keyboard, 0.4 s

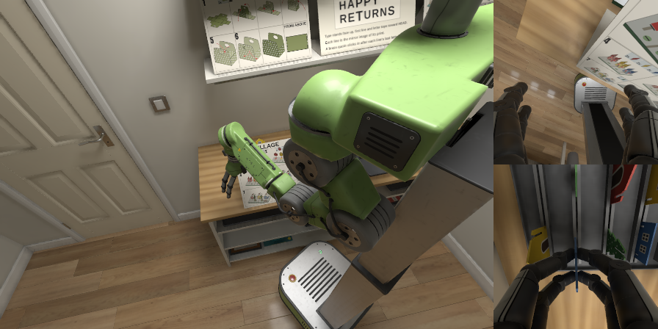R 539 847 1051, 0 100 0, 17 0 -99, 0, tips 19 -6 146, 18 7 146, -18 7 146, -18 -6 146. L -94 712 568, 0 100 0, 80 0 60, 126, tips 18 74 147, 18 -74 147, -18 -74 147, -18 74 147. Base. Camera 932, -7 73 68, 100 10 0

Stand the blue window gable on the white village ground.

R> a88 r5 w4 i1 q1 j2
